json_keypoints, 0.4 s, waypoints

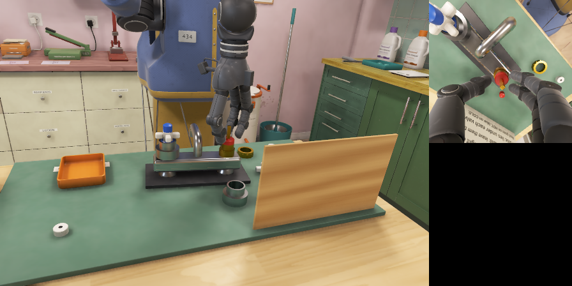R 711 -50 130, -3 2 -100, -67 74 3, 36, tips 0 -30 176, 15 29 178, -15 29 178. Base. Camera 1365 -271 410, -88 26 -41, 25 97 6
{"arm": {"points": [713.7, -52.0, 250.0, 729.4, -70.4, 129.2, 691.9, -28.8, 130.9], "thumb": [0.0, -29.9, 176.1], "index": [15.2, 28.7, 178.0], "middle": [-15.2, 28.5, 177.9]}, "base": [0.0, 0.0, 0.000]}

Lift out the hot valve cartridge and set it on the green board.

{"arm": {"points": [713.8, -52.1, 234.8, 729.7, -70.6, 114.0, 692.0, -28.9, 115.7], "thumb": [0.0, -30.2, 176.2], "index": [15.2, 29.4, 178.0], "middle": [-15.2, 29.2, 178.2]}}
